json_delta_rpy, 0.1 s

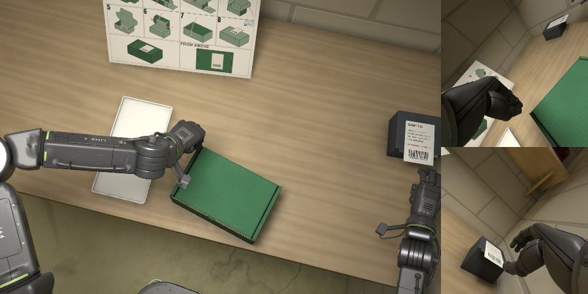R 641 -445 957, 70 -1 -71, 71 -1 70, 28, tips 13 19 105, 18 59 105, 3 59 106, -10 60 102, -24 62 92. L 529 86 1009, 8 -3 -100, -94 33 -9, 0, tips 12 -35 104, 18 -42 105, 4 -41 105, -11 -42 102, -23 -44 92. Base. Camera 218 -82 2043, 30 10 -95, 33 -94 0

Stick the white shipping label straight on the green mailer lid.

{"right": {"position": {"x": 6.7, "y": -0.8, "z": -10.9}, "rotation": {"roll": 0.4, "pitch": -3.4, "yaw": 0.1}, "grip": 0.34}, "left": {"thumb": {"thumb_x": -0.7, "thumb_y": -0.1, "thumb_z": -1.1}}}
